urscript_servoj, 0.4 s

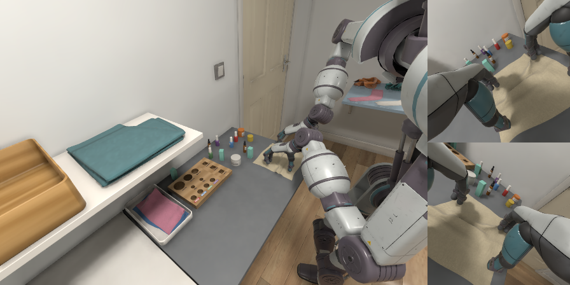R joints 38 89 -101 136 -19 -60 118, 246 -406 40, 0 0 -100, 95 -31 0, 89, tips 21 5 154, 30 112 155, 6 116 154. L joints 14 7 -69 115 -18 -83 43, 304 -238 39, 1 -1 -100, -90 43 -1, 92, tips 22 -2 153, 29 -114 155, 6 -115 154. Torso joints 562. Base. Camera 355 606 755, 28 -78 -57, -96 -27 -9
servoj([0.6700, 1.5488, -1.7686, 2.3722, -0.3367, -1.0483, 2.0612]) # right
rq_move(64) # right
set_thumb([0.021, 0.005, 0.154]) # right
set_index([0.030, 0.112, 0.155]) # right
set_middle([0.006, 0.116, 0.154]) # right
servoj([0.2378, 0.1202, -1.1993, 2.0080, -0.3203, -1.4442, 0.7456]) # left
rq_move(57) # left
set_thumb([0.022, -0.002, 0.153]) # left
set_index([0.029, -0.114, 0.155]) # left
set_middle([0.006, -0.115, 0.154]) # left
set_torso([0.562])
set_base([0.000, 0.000, 0.0000])

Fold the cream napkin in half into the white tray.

servoj([0.6826, 1.5511, -1.7520, 2.3664, -0.3056, -1.0341, 2.0417]) # right
rq_move(92) # right
set_thumb([0.021, 0.009, 0.154]) # right
set_index([0.030, 0.106, 0.155]) # right
set_middle([0.006, 0.107, 0.154]) # right
servoj([0.2519, 0.1045, -1.1912, 1.9900, -0.3160, -1.4387, 0.7398]) # left
rq_move(87) # left
set_thumb([0.022, -0.008, 0.153]) # left
set_index([0.029, -0.106, 0.155]) # left
set_middle([0.006, -0.106, 0.154]) # left
